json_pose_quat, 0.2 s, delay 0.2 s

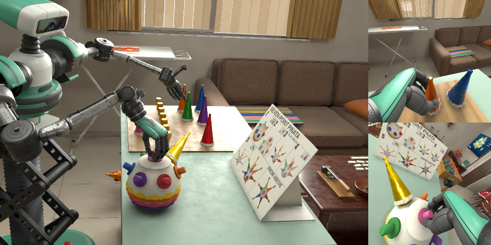R 595 -145 186, 0 0 -100, 100 3 0, 14, tips 15 31 124, 21 62 126, 4 59 125, -12 54 122, -28 56 109. L 452 744 89, 51 26 -82, 46 -89 0, 30, tips 15 -22 124, 21 -65 125, 4 -68 125, -12 -60 122, -28 -61 109. Base. Camera 977 -1318 801, -22 90 -37, 96 27 7
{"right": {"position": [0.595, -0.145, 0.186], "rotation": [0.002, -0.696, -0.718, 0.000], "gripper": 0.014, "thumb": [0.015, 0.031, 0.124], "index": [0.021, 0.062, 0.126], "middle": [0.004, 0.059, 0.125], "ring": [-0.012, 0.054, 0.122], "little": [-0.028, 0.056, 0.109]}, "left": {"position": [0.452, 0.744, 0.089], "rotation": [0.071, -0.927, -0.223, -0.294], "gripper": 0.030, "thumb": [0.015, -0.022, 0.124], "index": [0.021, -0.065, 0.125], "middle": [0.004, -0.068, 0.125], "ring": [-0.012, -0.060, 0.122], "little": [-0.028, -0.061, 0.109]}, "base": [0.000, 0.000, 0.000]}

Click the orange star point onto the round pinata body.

{"right": {"position": [0.595, -0.143, 0.186], "rotation": [0.004, -0.577, -0.817, -0.003], "gripper": 0.001, "thumb": [0.016, 0.045, 0.120], "index": [0.020, 0.052, 0.123], "middle": [0.004, 0.055, 0.123]}, "left": {"position": [0.439, 0.706, 0.143], "rotation": [0.035, -0.931, -0.210, -0.295], "gripper": 0.013, "thumb": [0.016, -0.036, 0.122], "index": [0.021, -0.058, 0.123], "middle": [0.004, -0.063, 0.124], "ring": [-0.012, -0.061, 0.122], "little": [-0.028, -0.064, 0.109]}}
